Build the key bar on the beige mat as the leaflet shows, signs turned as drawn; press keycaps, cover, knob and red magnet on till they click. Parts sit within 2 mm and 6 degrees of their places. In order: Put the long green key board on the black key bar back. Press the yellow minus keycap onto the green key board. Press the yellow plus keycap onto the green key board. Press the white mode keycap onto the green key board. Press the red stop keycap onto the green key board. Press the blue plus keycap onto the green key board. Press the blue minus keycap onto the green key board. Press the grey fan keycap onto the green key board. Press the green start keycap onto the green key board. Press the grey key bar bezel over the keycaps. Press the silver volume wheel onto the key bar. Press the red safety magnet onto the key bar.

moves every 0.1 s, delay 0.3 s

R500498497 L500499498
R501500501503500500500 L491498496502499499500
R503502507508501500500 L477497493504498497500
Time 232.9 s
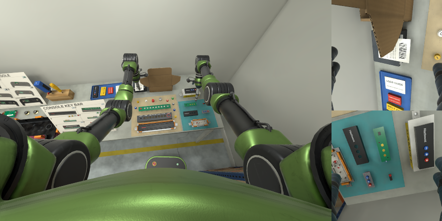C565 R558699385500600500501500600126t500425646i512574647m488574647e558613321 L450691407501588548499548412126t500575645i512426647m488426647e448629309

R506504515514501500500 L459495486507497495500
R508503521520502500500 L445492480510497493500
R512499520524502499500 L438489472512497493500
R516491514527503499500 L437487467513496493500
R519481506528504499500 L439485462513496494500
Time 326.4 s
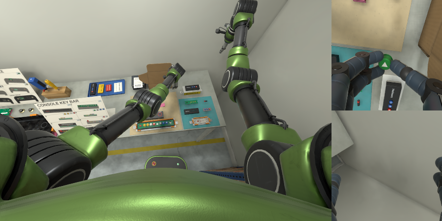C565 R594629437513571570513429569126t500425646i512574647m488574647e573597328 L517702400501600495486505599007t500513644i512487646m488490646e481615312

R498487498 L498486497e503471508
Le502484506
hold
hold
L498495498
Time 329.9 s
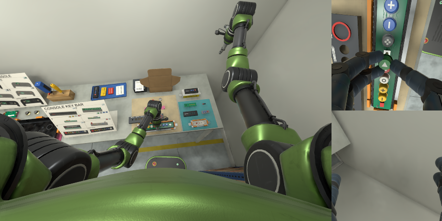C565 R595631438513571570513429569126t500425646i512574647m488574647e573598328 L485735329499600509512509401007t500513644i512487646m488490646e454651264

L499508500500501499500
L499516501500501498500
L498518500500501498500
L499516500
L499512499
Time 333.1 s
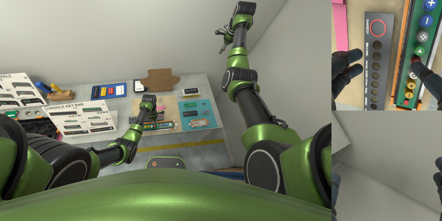C565 R595630438513570570513429569126t500425646i512574647m488574647e574598328 L479730345505598518512518402067t500543645i512459647m488459646e453650270

hold
hold
hold
hold
R499502499 L499502500e501500506
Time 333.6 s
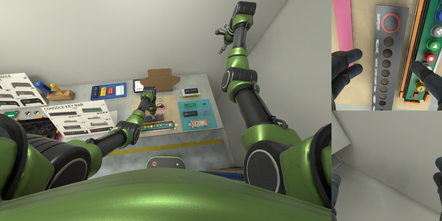C565 R594631437513571570513429569126t500425646i512574647m488574647e573599327 L477730350501600502512502401067t500543645i512458647m488459646e456643286

R499508499e500505502 L499509500e501507505
R499516499e500513502 L499516499e501515504
R499520498e500518502 L499521498e501521504
R499518498e501516502 L499519498e501519504
R499511498e501509502 L499512499500500500500e501512504
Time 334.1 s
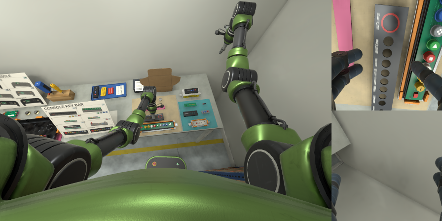C565 R595631437513571570513429569126t500425646i512574647m488574647e573599327 L477730350501600502512502401067t500543645i512458647m488459646e456644287

L500505499
hold
hold
hold
L498497498508500498500
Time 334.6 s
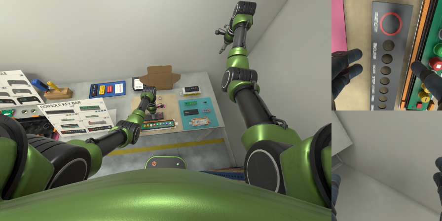C565 R594631438513571570513429569126t500425646i512574647m488574647e573598327 L477730350501600502512502401067t500543645i512458647m488459646e456643287

L494494497516500497500
L479489493521500497500
L462487491519500498500
L453494491508500500500
L453504494496500502500
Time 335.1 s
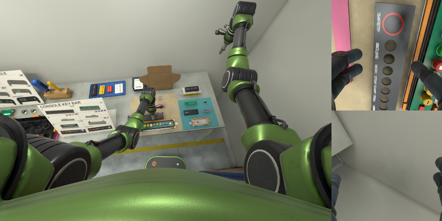C565 R594631437513571570513429569126t500425646i512574647m488574647e573598327 L475729350503599515512514402067t500543645i512458647m488459646e453648277

L467509498484500503500
L481510501479500504500
L493505502483500503500
hold
hold
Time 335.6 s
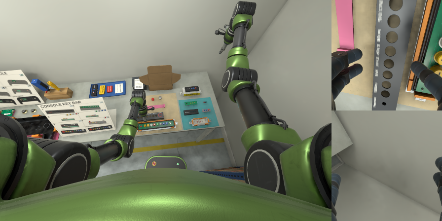C565 R595630438513571570513429569126t500425646i512574647m488574647e574598328 L460730349502599510512510401067t500543645i512458647m488459646e450648278

hold
hold
hold
hold
hold
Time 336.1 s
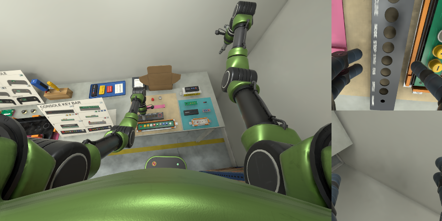C565 R594630437513570570513429569126t500425646i512574647m488574647e573599328 L459730348500600502512502401067t500543645i512458647m488459646e450646283

hold
hold
hold
L499503497509500499500
L499508496514500498500
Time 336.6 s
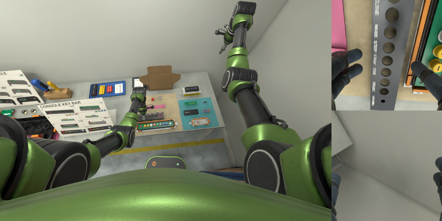C565 R594631437513571570513429569126t500425646i512574647m488574647e573598327 L459730348500600501512502401067t500543645i512458647m488459646e450646283

L499513497507500499500
L500516499495500500500
L500516501490500501500
L500516500t500496500i500504500m500504500
L500512499496500500500t500495500i500505500m500505500
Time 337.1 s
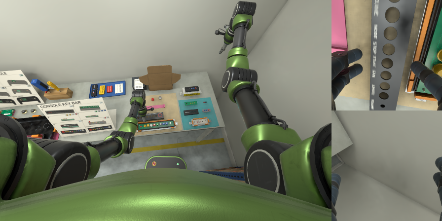C565 R595630438513570570513429569126t500425646i512574647m488574647e574598328 L459734348501600509512509401067t500543645i512458647m488459646e450647280

L500508498t500495500i500505500m500505500
Li500505500m500505500
Lt500495501i500505500m500505500
Lt500495501i500505500m500505500
Li500499500m500499500
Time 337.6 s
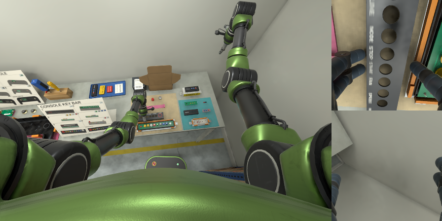C565 R594630438513570570513429569126t500425646i512574647m488574647e573598328 L459737348500600500512500401060t500540645i512463647m488464646e450643288

Li500498500m500498500
Li500498500
hold
hold
Lt500498501i500502500m500501500
